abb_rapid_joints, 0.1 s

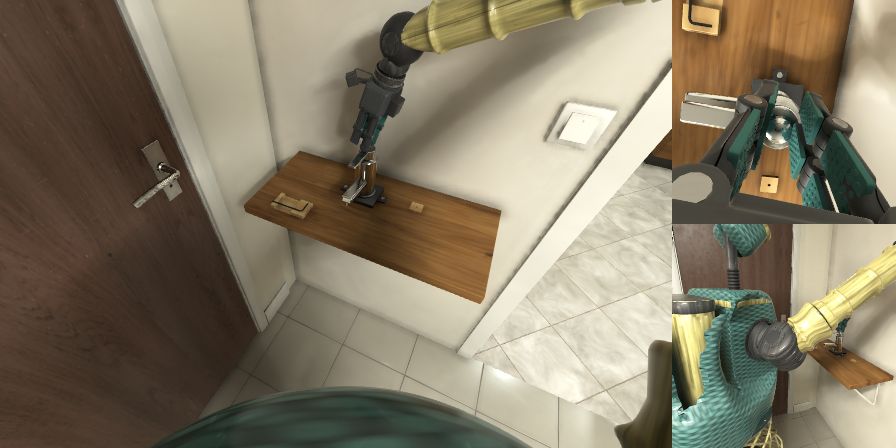R joints 135 30 40 101 -51 -49 -9, 793 -123 181, 17 22 -96, 78 -62 -1, 22. Torso joints 598. Base. Head -4 47. Camera 131 -6 586, 68 -5 -73, -7 -100 0
MoveAbsJ [134.6,30.4,39.8,100.7,-50.6,-48.8,-8.7], vmax, fine, tool0;
g_MoveTo 21.8;
Set_torso [597.7];
Set_base [0.0,0.0,0.0];
Set_head [-4.1,46.9];

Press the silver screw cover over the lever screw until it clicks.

MoveAbsJ [134.7,30.4,39.9,100.6,-50.4,-49.0,-8.8], vmax, fine, tool0;
g_MoveTo 38.2;
